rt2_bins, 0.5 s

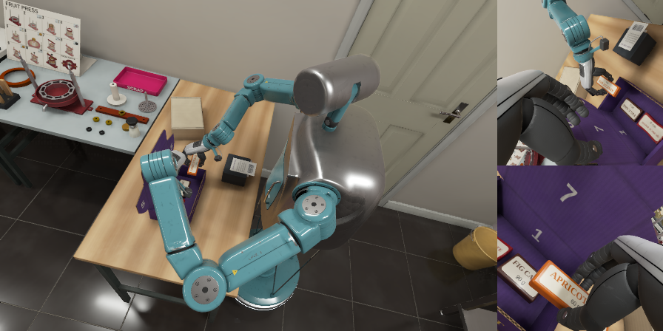R 457 -104 130, 0 0 -100, 100 8 0, 34, tips 15 20 125, 22 69 126, 4 69 125. L 458 140 363, 26 -3 -97, 9 100 0, 35, tips 15 -22 124, 22 -72 125, 4 -72 125. Base. Camera 247 605 1070, -2 -63 -77, -97 -18 16

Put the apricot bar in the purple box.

0 151 192 123 128 127 113 205 128 128 128 128 128 128 128 128 128 128 128 128 128 128 128 163 128 128 128 128 128 128 128 128 128 128 128 128
